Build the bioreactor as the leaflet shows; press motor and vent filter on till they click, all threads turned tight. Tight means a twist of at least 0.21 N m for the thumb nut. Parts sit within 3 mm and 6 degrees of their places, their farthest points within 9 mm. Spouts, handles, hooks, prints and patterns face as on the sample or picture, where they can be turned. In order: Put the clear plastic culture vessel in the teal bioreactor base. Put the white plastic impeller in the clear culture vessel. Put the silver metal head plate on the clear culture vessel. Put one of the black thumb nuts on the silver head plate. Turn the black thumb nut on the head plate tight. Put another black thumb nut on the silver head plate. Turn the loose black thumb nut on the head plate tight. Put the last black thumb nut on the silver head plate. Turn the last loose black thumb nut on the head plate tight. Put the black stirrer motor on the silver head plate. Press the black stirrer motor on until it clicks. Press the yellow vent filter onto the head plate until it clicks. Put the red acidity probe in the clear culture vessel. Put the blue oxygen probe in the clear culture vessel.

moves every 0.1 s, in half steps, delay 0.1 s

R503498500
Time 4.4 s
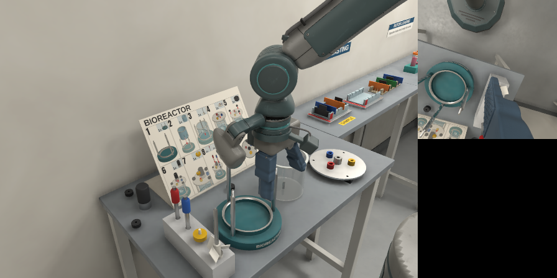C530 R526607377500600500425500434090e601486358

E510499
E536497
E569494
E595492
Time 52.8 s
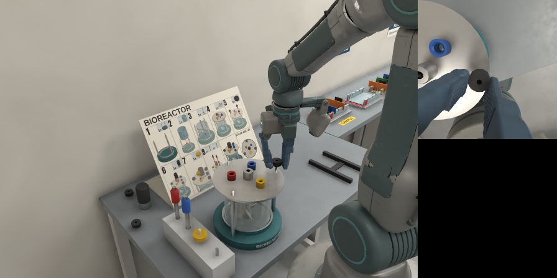C530 R545627430501600500600499505026e572508357

R502514498
R502514498
R500514498
hold
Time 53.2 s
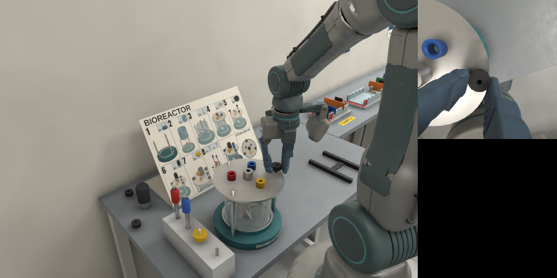C530 R546630430501600500600499505026e571509359

R500502498
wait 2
R496502494500548500500
R492502490502598500500
R489502489502616502500
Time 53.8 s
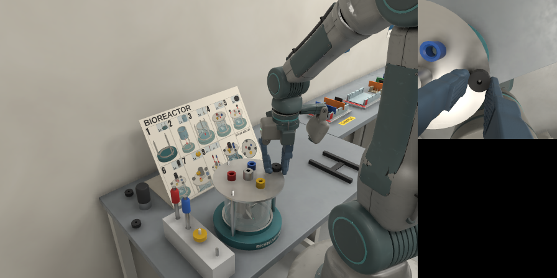C530 R545630430501600501598499481026e571508358

R487502492501618502500
R485502495499620503500
R485502498500620503500
R486502503502618504500
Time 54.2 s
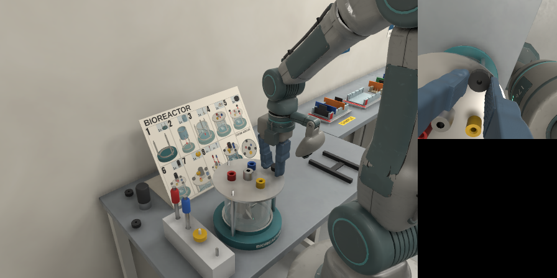C530 R542630428501600500547499412026e570509359

R487502506503618503500
R489502508502618502500
R491502511502620502500
R493502512502620501500
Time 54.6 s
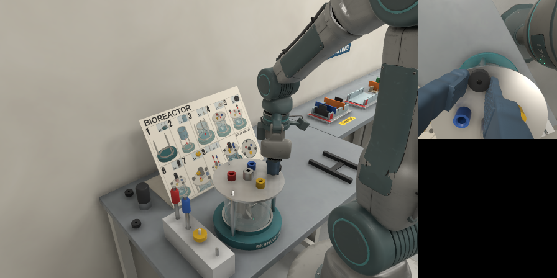C530 R539630430501600500462500407026e569509361

R496502514503618501500
R502502514503618500500
R504502515503620500500
R508502512503620499500
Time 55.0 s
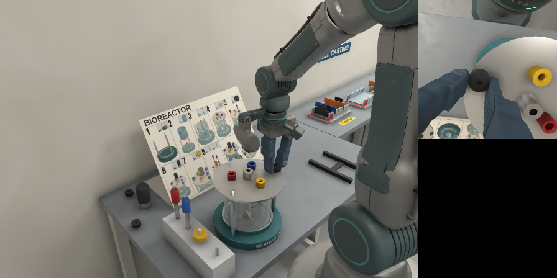C530 R538630433500600499404500470026e568509364

R510502510502618498500
R512502508502618500500
R516502506502620499500
R517502502501620497500
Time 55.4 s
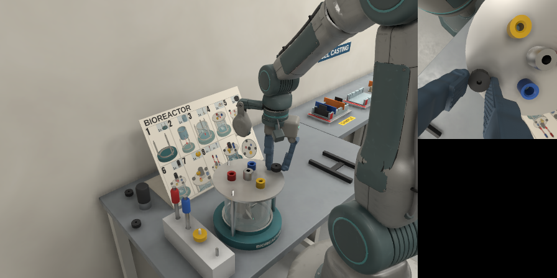C530 R540630436499600500417499555026e568509365

R517502499502618499500
R516502495501618498500
R515502491499618497500
R513502488500620500500
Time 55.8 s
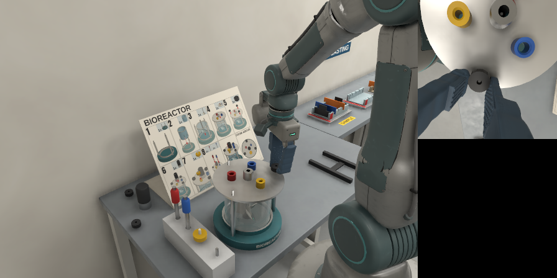C530 R544630436499600501490499599026e569509364

R510502488500612500510
R506502490498570499500
R502500495499526498500
R501500497
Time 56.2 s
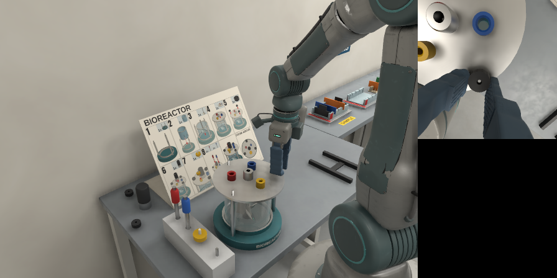C530 R546631434500600501551500586035e570509362

R499498498500492500500
R490498506500450500500
R477498513500406500500
R475498508500386500500
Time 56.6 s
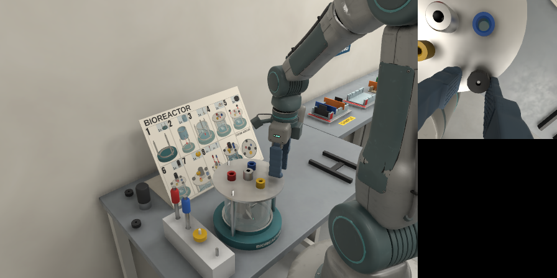C530 R544631436500600501529499596036e569509364

R480496500500384500500
R486496494500384500500
R488498491500382500500
R488498487500382500500
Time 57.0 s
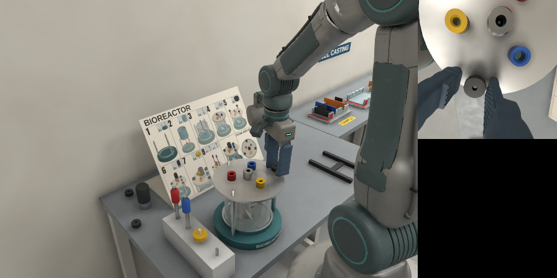C530 R540631436500600501445500583036e568509365

R490498484499382502500
R494498482498382501500
R499498483501384502500
R502498481500384502500
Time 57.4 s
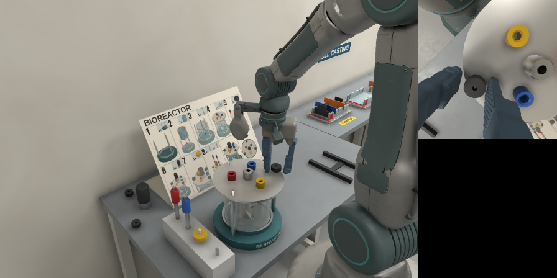C530 R538631433500600500400500510036e569509363

R506498480500382500500
R508498483500382500500
R511498486500382500500
R514498488500382500500
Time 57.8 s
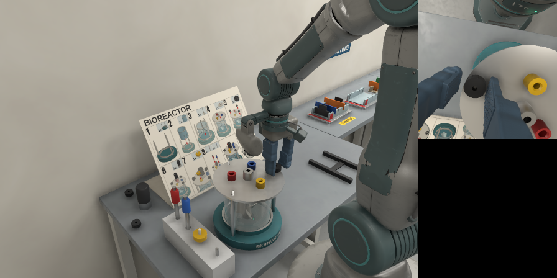C530 R539631429499600501429500429036e570509359

R517498492500384500500
R516498497499384498500
R516498500501382498500
R516498502502382500500
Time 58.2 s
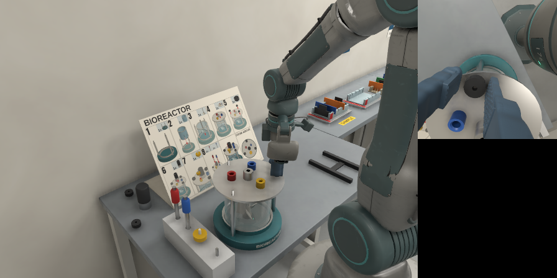C530 R542631428499600500499500400036e571509358

R518498504500382500500
R514498508500382500500
R510498513501382498500
R507498512502382499500
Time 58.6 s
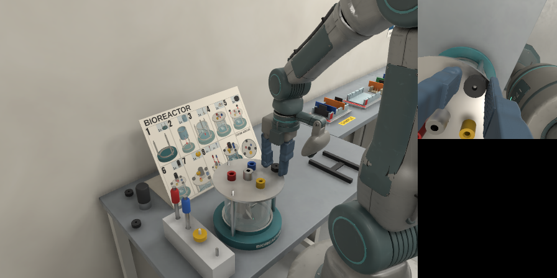C530 R545631430499600500583501445036e571509359

R504498512500392500500
R500498508500432500500
R496498502502476500464
hold
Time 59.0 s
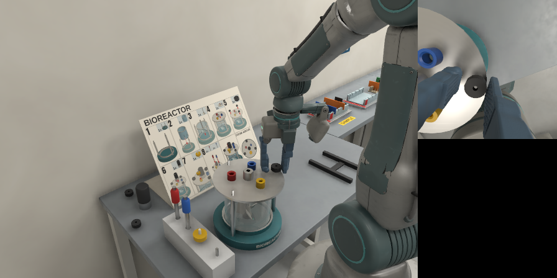C530 R546631433500600500600500505036e570509361

hold
R500498498500500500500
hold
hold
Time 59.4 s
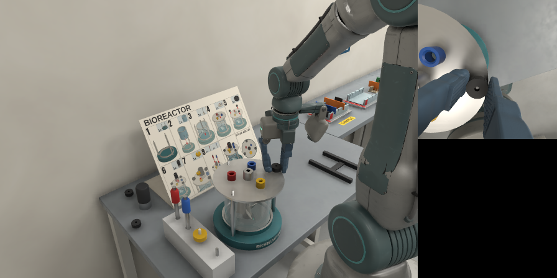C530 R545631433500600501600500505026e570509361

R500498496500508502500
R500498492500550502500
R498498486500594502500
R496498484500614502500
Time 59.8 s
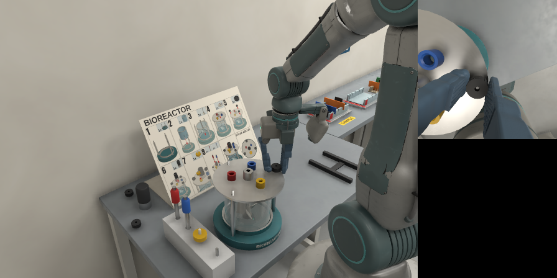C530 R545631432500600501598500480026e570509360

R493498485499616503500
R490498487499616503500
R489498491500618503500
R487498494499618502500
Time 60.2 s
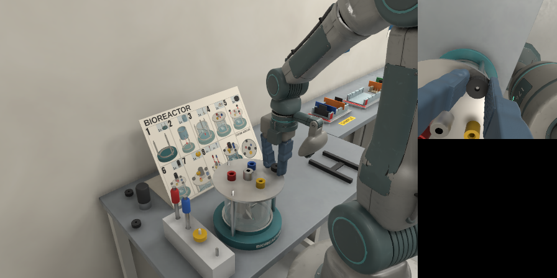C530 R544631429500600501547500412026e571509359

R486498497499618502500
R486498500502618502500
R486498503500618502500
R489498505501618502500
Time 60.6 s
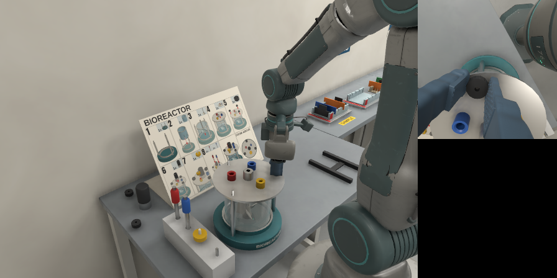C530 R541631429500600500472500404026e570509360

R491498508503616501500
R492498510501616501500
R496498512502618501500
R499498513502618501500
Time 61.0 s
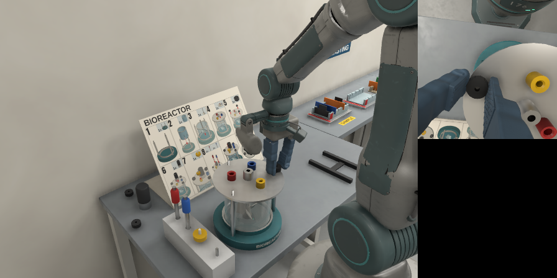C530 R539631431500600500404500471026e569509362

R502498513500618500500
R505498512500618500500
R507498511502616499500
R509498509502616499500
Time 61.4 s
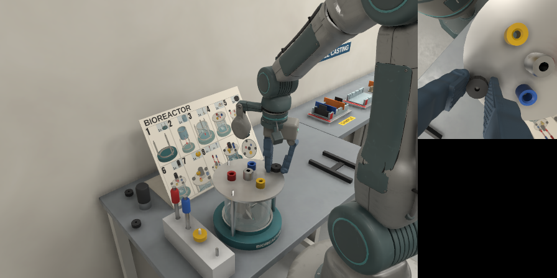C530 R539631434499600500417499556026e568509364

R514498507502618499500
R515498504501618498500
R515498500501616498500
R515498497500616500500
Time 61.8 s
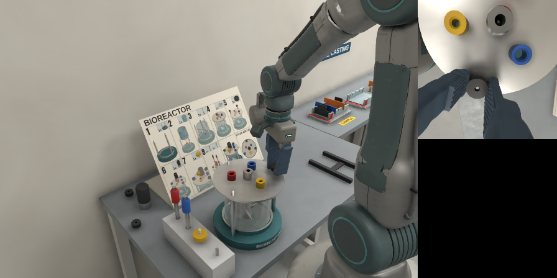C530 R542631436499600501491499600026e569509364

R514498496500610500510
R509498496500568498500
R505498496499524498500
hold
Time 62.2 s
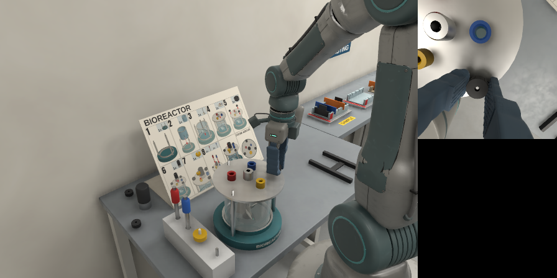C530 R544631435500600501552499586030e569509364

R501498497
hold
hold
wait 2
R498498497
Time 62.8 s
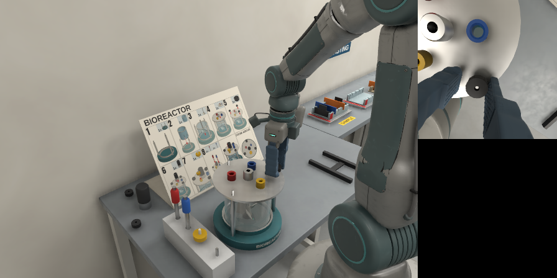C530 R544631435500600501552500586036e569509364

hold
hold
R494498501500452500500
R489496504500402500500
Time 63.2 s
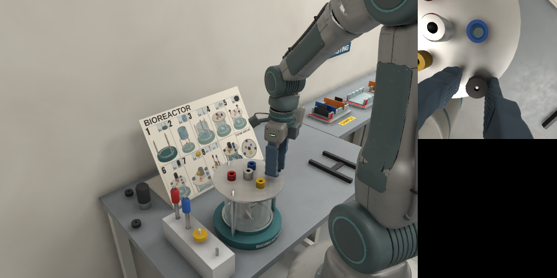C530 R543631436500600500540500592036e569509364

R486496504500382500500
R485498499500382500500
R484498493500382502500
R486498490499382502500
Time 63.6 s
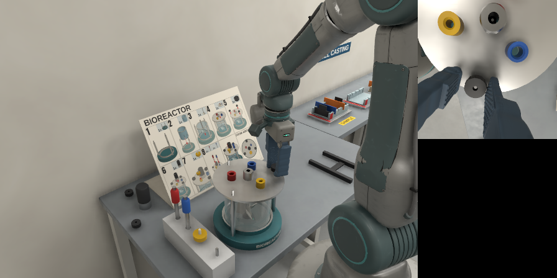C530 R540631436500600500454500589036e568509365

R489498487500384500500
R492498485500384500500
R494496482501382502500
R498496481501382502500
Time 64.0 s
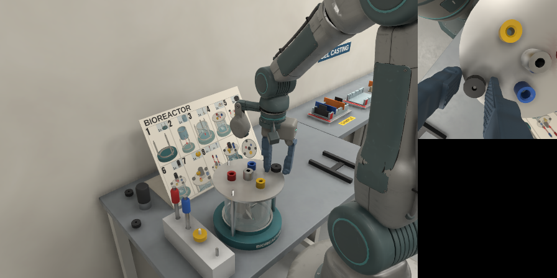C530 R538631433500600501402500520036e569509363

R502498481500384500500
R506500482500384500500
R508498483500382500500
R511498486500382500500
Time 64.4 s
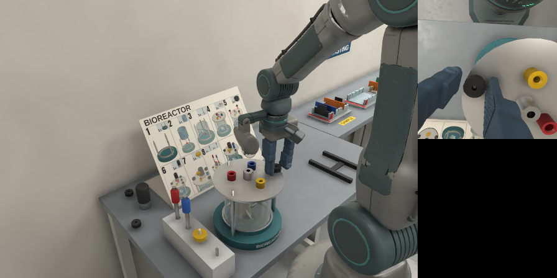C530 R539631430499600501422500437036e570509360

R514498488498382499500
R517498492499382498500
R518498496500384500500
R518498498502384500500
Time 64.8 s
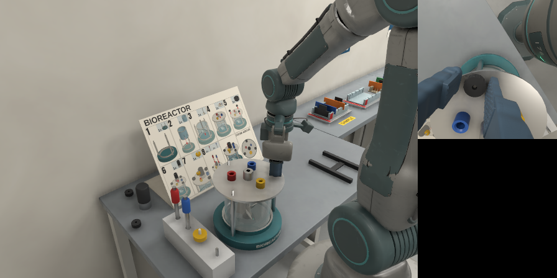C530 R542631428499600500499500400036e571508358

R516498502502382500500
R515498505500382500500
R514498508501382498500
R512498511501382498500
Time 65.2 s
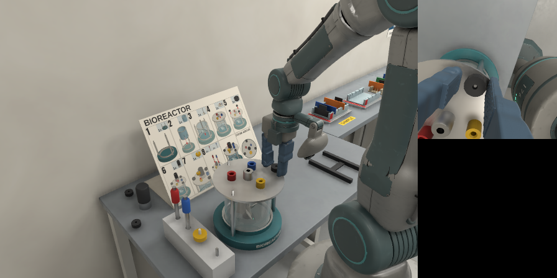C530 R545631430499600500577501436036e571508358

R507498512502382499500
R503498514500390500500
R498498509500432500500
R496498502500476500464
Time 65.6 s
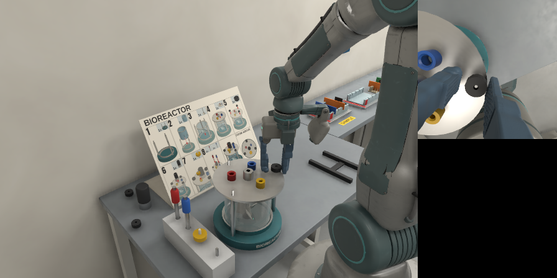C530 R546631432500600500600500504036e570509361

hold
hold
hold
hold
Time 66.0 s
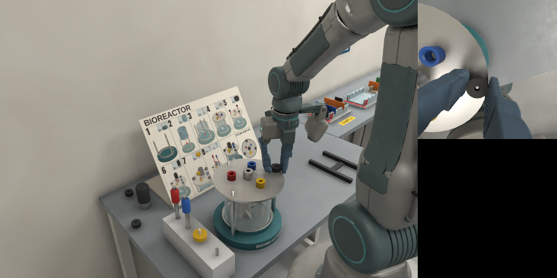C530 R545631433500600500600500505026e570509361

hold
R500496496502508500500
R499496490502550500500
R498498486500594502500
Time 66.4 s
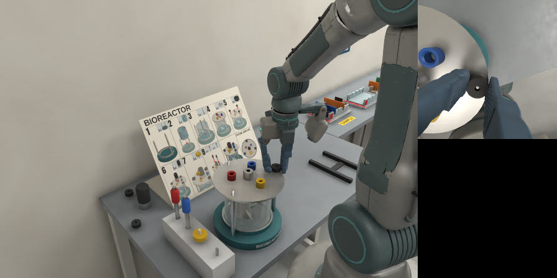C530 R545631432500600501599500490026e570509360

R494498485500614502500
R493498485501618502500
R490498487499618503500
R488498490500616503500
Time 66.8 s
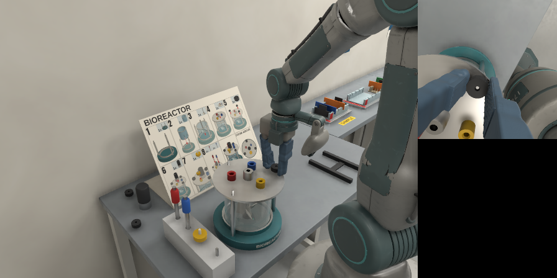C530 R544631430500600501556500417026e571509359

R487498491501616503500
R485498494501618503500
R486498498502618502500
R486496501500618502500
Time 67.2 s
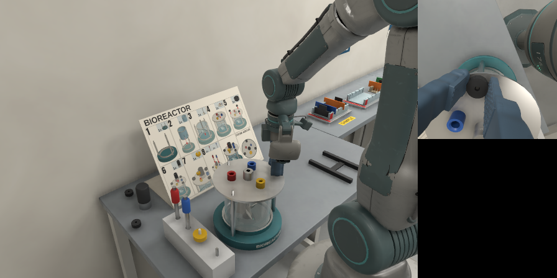C530 R541631429500600500483500401026e570509359

R488496503501618502500
R490496506501618502500
R491496508501618501500
R496496509502618501500
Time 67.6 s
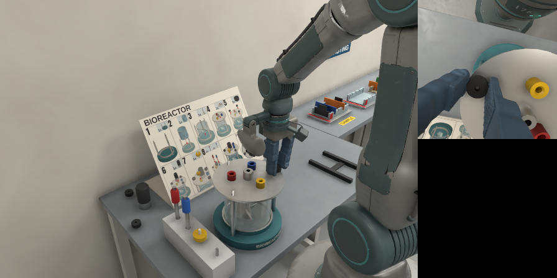C530 R539631431500600500408500461026e569509362

R498496510502618501500
R500498510500618500500
R504498510500618500500
R506498509500618500500
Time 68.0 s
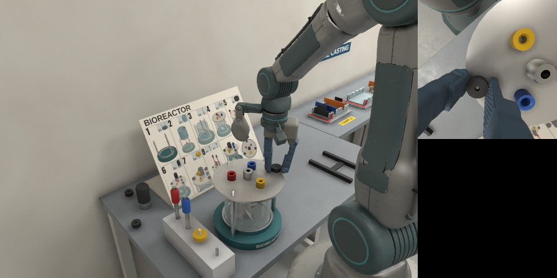C530 R539631434499600500411499546026e568509364

R508498507500618500500
R511498504500618500500
R513498502500618500500
R513496499500618500500
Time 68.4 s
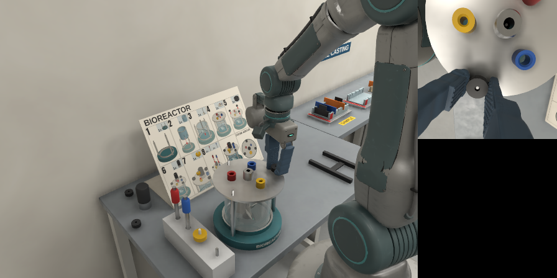C530 R541631436499600500480499598026e569509365

R513496497500618500500
R512496494500610500510
R507496494500568500500
R502496495500524500500
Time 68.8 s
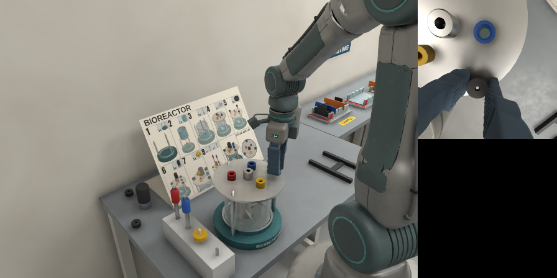C530 R544631435499600501548499588029e569509364

R500498496
R500498496499490498500
R496498500499450498500
R489496504500406500500
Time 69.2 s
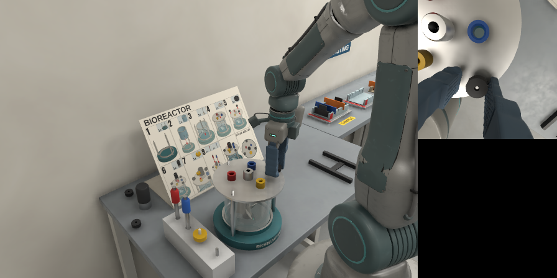C530 R543631436500600501539499592036e569509364

R484496504500384500500
R485498499500382500500
R486498494500382500500
R486498488500382500500
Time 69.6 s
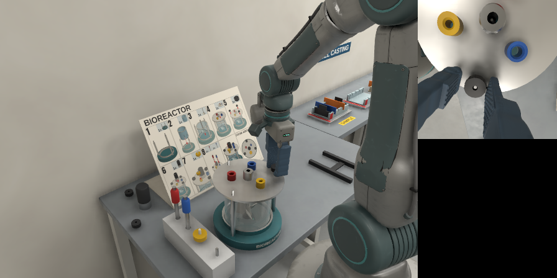C530 R540631436500600501454500589036e568509365

R487498486500382500500
R492498485499382502500
R495498484498382501500
R498498481500384500500
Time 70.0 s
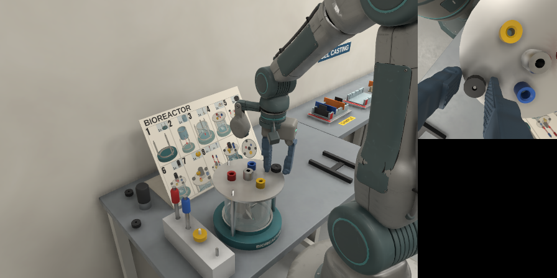C530 R538631433500600500402500520036e568509364

R502498481500384500500
R506498482500382500500
R508498483500382502500
R511498486500384500500
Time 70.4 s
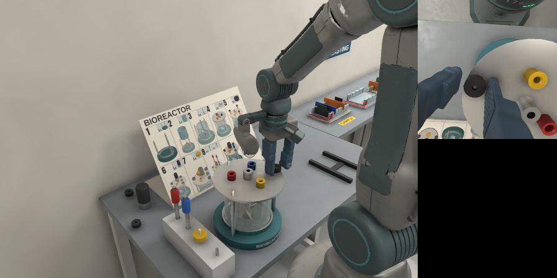C530 R539631430500600501422500437036e570509360

R514498488500384500500
R515498493500382500500
R516498496500382500500
R518498498500382498500
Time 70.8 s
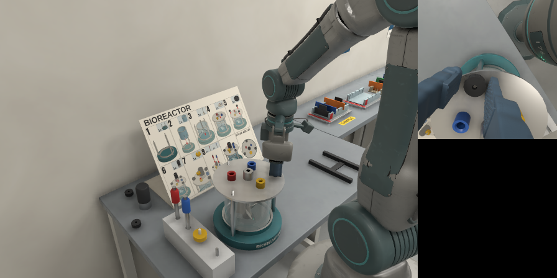C530 R542631428499600501499501400036e571508358

R518498502500382498500
R515498505500382500500
R514498508500382500500
R512498511501384498500
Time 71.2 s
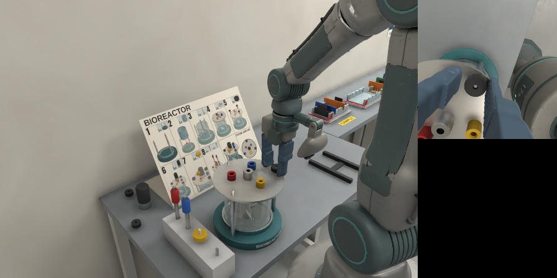C530 R545631430499600500577500436036e571509359

R507498512502384499500
R504498512500390500500
R500498508500430500500
R496498502
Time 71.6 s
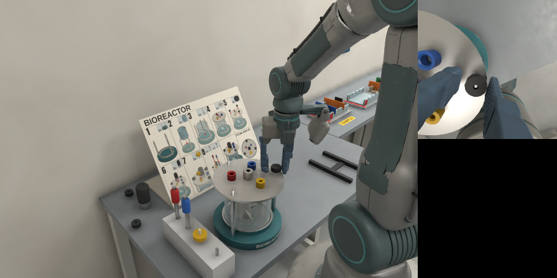C530 R546631432500600500600500504036e570509361

R496496498
hold
hold
hold
R498498498502500500464
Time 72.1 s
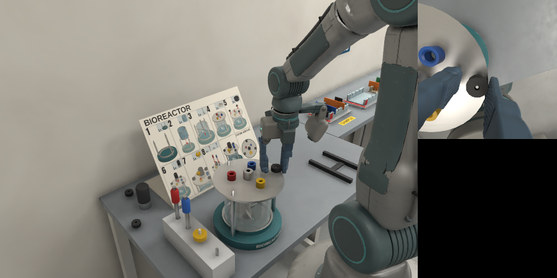C530 R546631432500600500600500505036e570509361

hold
hold
hold
R500498498500500502500
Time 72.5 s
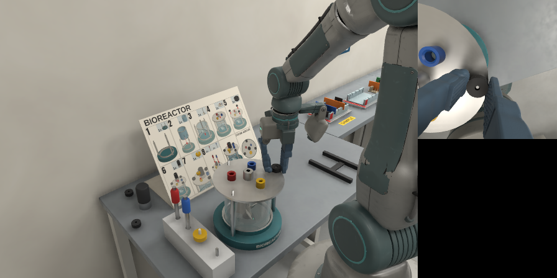C530 R545631432501600501600499505026e570509361

hold
R500498494500526502500
R499498488500574502500
R496498486500606502500
